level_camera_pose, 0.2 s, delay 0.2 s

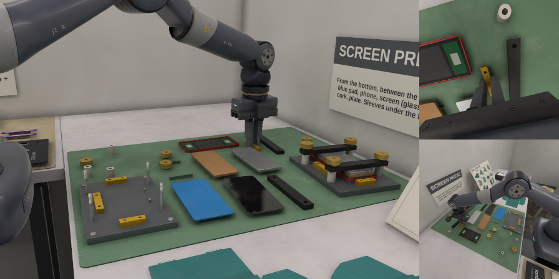R 115 306 915, 1 100 0, 90 -1 43, 11. Base. Camera 320, 0 31 95, 100 -1 0
R529577479501600500590499543011 B500500500

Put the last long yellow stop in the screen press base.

R523568470501600500591499542007
